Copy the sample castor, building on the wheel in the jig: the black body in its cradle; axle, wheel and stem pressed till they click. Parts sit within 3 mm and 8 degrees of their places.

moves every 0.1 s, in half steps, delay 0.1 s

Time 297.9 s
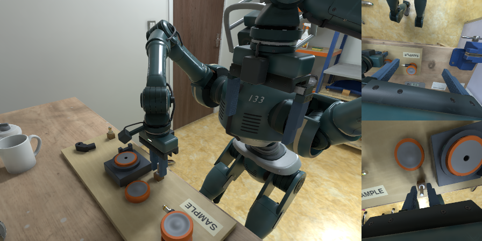C528 R486602365500600500432500573026e484521435 L534546332501600500558499419110e604516324

R500500500498500500475
hold
hold
hold
hold
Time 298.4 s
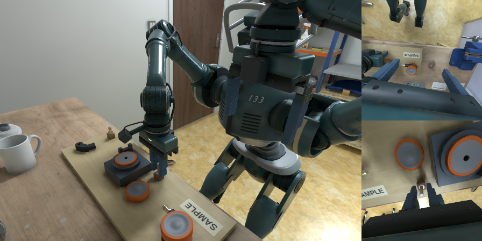C528 R486602365500600500432500573025e484520436 L534546332501600500558499419110e604516324

hold
hold
hold
R500498500
R500488500
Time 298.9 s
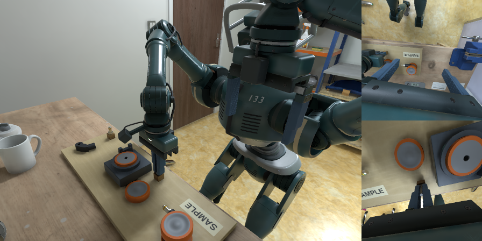C528 R486602365500600499432500573007e484520436 L534546332501600500558499419110e604516324

R498472500
R494446501500504500500
R482430504500510500500
R450446516502524500500
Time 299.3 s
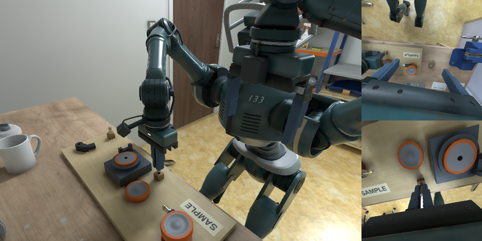C528 R485596365500600499433500574007e485519438 L534546332501600500558499419110e604516324

R420474525502538500500e469512529
R409496530500544498500e449530532
R415506529500542498500e455530528
R440506521500530500500e470524517
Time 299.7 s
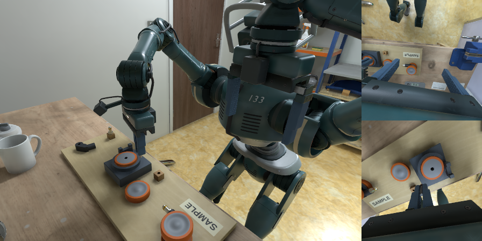C528 R471588370501600500453500588007e479520444 L534546332501600500558499419110e604516324

R463504511502518502500e479520510
R484502505500508502500e488512505
R494500501
R500500500500500500500
